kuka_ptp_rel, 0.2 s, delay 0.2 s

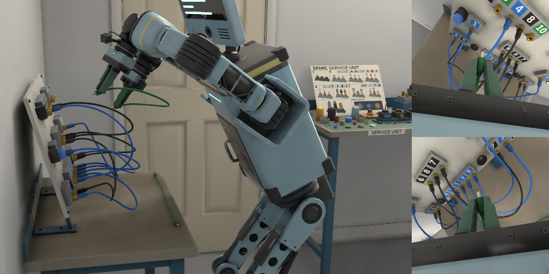R joints 149 39 -100 125 -97 78 -63, 477 -122 333, 56 7 -82, -38 -87 -33, 13. L joints 151 31 -94 101 -89 89 -90, 542 133 427, 54 5 -84, 32 -93 15, 13. Torso joints 417. Base. Camera 611 1815 674, -22 -95 -23, -97 22 1

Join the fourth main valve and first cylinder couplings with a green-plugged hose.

R: PTP_REL {A1 -2.00, A2 -2.66, A3 1.04, A4 -10.45, A5 3.19, A6 -4.36, A7 -11.07}
R: GRIP(0.3)
L: PTP_REL {A1 -3.19, A2 -4.32, A3 0.77, A4 -6.60, A5 -0.24, A6 -3.71, A7 -6.03}
L: GRIP(0.4)
SET_torso({t1 -0.9})
